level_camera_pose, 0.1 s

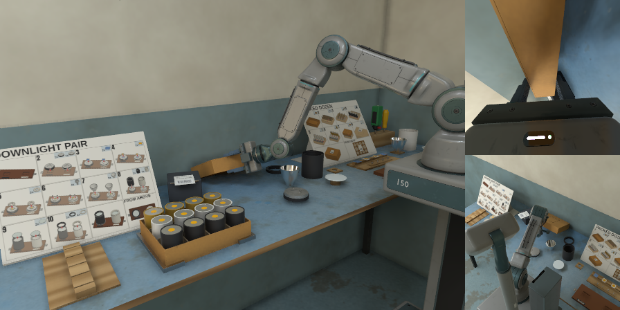R -25 367 1191, -86 34 39, 21 92 -34, 52. Base. Camera 469, -1 27 96, 100 3 0
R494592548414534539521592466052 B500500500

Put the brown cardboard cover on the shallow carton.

R495587546414532539521593469042
